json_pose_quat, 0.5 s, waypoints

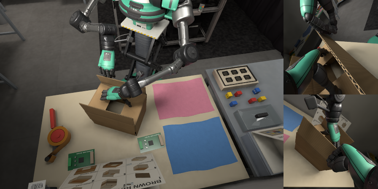R 462 76 1052, 0 -1 -100, 92 39 0, 0, tips 14 41 124, 21 51 126, 4 48 125, -13 51 122, -27 53 109. L 551 156 986, 6 1 -100, -5 100 1, 96, tips 15 25 116, 21 -118 116, 4 -119 118, -12 -120 114, -28 -115 94. Base. Camera 835 454 1711, -45 -25 -86, -49 87 0
{"right": {"position": [0.462, 0.076, 1.052], "rotation": [0.003, 0.552, 0.834, -0.003], "gripper": 0.000, "thumb": [0.014, 0.041, 0.124], "index": [0.021, 0.051, 0.126], "middle": [0.004, 0.048, 0.125], "ring": [-0.013, 0.051, 0.122], "little": [-0.027, 0.053, 0.109]}, "left": {"position": [0.551, 0.156, 0.986], "rotation": [0.032, -0.024, 0.999, 0.004], "gripper": 0.096, "thumb": [0.015, 0.025, 0.116], "index": [0.021, -0.118, 0.116], "middle": [0.004, -0.119, 0.118], "ring": [-0.012, -0.120, 0.114], "little": [-0.028, -0.115, 0.094]}, "base": [0.000, 0.000, 0.000]}

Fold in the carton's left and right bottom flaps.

{"right": {"position": [0.475, 0.077, 1.046], "rotation": [0.001, 0.553, 0.833, -0.002], "thumb": [0.015, 0.044, 0.122], "index": [0.021, 0.048, 0.124], "middle": [0.004, 0.049, 0.125]}, "left": {"position": [0.551, 0.156, 0.985], "rotation": [0.031, -0.024, 0.999, 0.005], "thumb": [0.018, 0.024, 0.116], "index": [0.021, -0.118, 0.117], "middle": [0.006, -0.118, 0.118], "little": [-0.028, -0.116, 0.094]}}
